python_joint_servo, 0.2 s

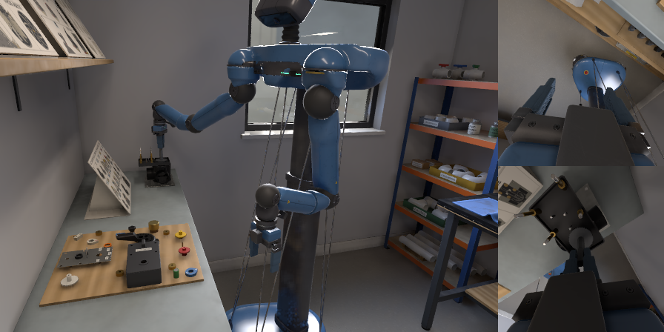R joints 79 53 52 0 -105 -35, 203 -831 1074, 0 0 -100, -69 -72 0, 13. L joints 5 -20 131 0 -111 -5, 300 234 940, 0 0 -100, 0 -100 0, 94. Torso joints 774. Base. Camera 903 920 1541, -58 -76 -30, -80 60 4
right.servo_j([1.373, 0.929, 0.906, 0.000, -1.839, -0.608])
right.gripper.move(0.013)
left.servo_j([0.083, -0.351, 2.287, -0.001, -1.934, -0.080])
left.gripper.move(0.094)
torso.move(0.774)
base.move(0.000, 0.000, 0.000)

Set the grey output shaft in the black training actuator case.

right.servo_j([1.373, 0.930, 0.904, -0.002, -1.839, -0.887])
right.gripper.move(0.000)
